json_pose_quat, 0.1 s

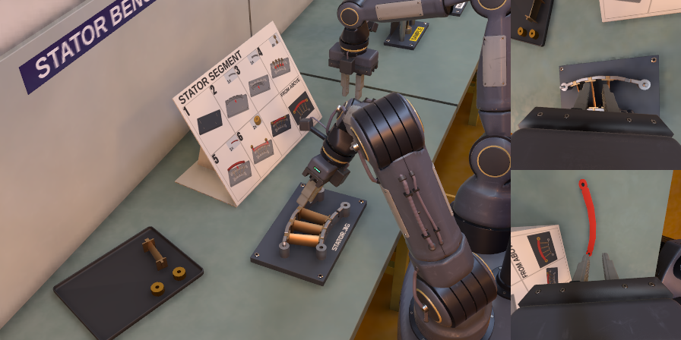R 442 -319 150, 0 0 -100, -100 8 0, 24. L 414 33 96, 41 24 -88, -12 -94 -32, 24. Base. Camera -8 985 1039, 38 -67 -64, -89 -45 -6
{"right": {"position": [0.442, -0.319, 0.150], "rotation": [0.000, 0.679, -0.734, -0.001], "gripper": 0.024}, "left": {"position": [0.414, 0.033, 0.096], "rotation": [0.144, -0.965, 0.093, -0.196], "gripper": 0.024}, "base": [0.000, 0.000, 0.000]}

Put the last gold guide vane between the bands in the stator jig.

{"right": {"rotation": [0.001, 0.679, -0.734, -0.001]}, "left": {"position": [0.454, 0.065, 0.106], "rotation": [0.142, -0.967, 0.118, -0.175]}}
